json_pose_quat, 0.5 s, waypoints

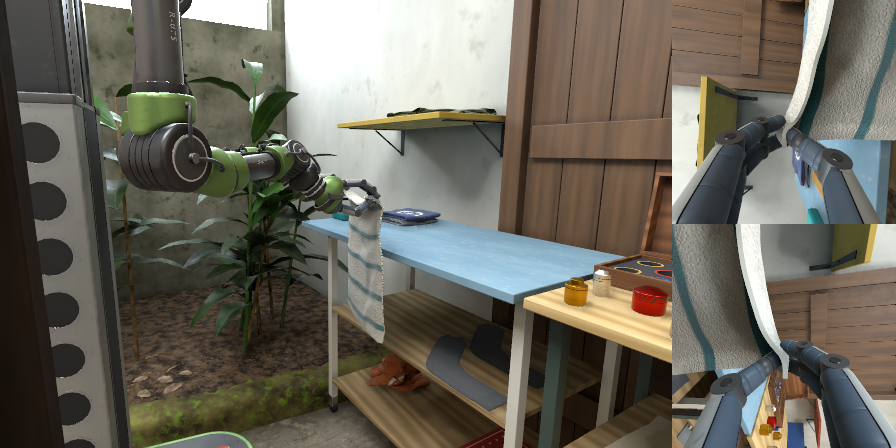R 538 14 956, 99 5 -11, 11 0 99, 0, tips 0 -8 146, 12 4 147, -12 6 147. L 554 239 957, 98 -19 -10, -10 2 -99, 0, tips 0 4 146, 12 -7 148, -12 -6 147. Base. Camera 79 -901 1073, 36 92 -18, 93 -37 0
{"right": {"position": [0.538, 0.014, 0.956], "rotation": [0.460, 0.514, 0.538, 0.484], "gripper": 0.000, "thumb": [0.000, -0.008, 0.146], "index": [0.012, 0.004, 0.147], "middle": [-0.012, 0.006, 0.147]}, "left": {"position": [0.554, 0.239, 0.957], "rotation": [0.424, -0.473, 0.573, -0.519], "gripper": 0.000, "thumb": [0.000, 0.004, 0.146], "index": [0.012, -0.007, 0.148], "middle": [-0.012, -0.006, 0.147]}, "base": [0.000, 0.000, 0.000]}

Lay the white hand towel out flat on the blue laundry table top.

{"right": {"position": [0.538, 0.015, 0.901], "thumb": [0.000, 0.019, 0.130], "index": [0.012, -0.017, 0.135], "middle": [-0.012, -0.015, 0.135]}, "left": {"position": [0.554, 0.239, 0.901], "rotation": [0.424, -0.472, 0.573, -0.519], "thumb": [0.000, -0.024, 0.129], "index": [0.012, 0.015, 0.136], "middle": [-0.012, 0.016, 0.136]}}
